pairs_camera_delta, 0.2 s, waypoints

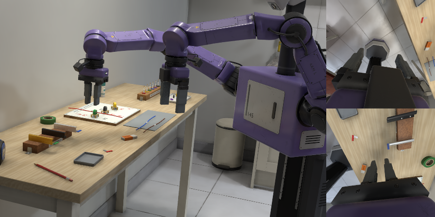R -254 -27 1694, -9 97 24, -95 -16 29, 24. L 28 -12 1466, -8 97 24, -45 -25 86, 94. Camera 1353, 8 -97 -24

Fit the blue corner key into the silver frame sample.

R: position x=+3 y=-2 z=-1 rotation rx=+0.0 ry=+0.1 rz=-0.1 | L: position x=+0 y=+0 z=+0
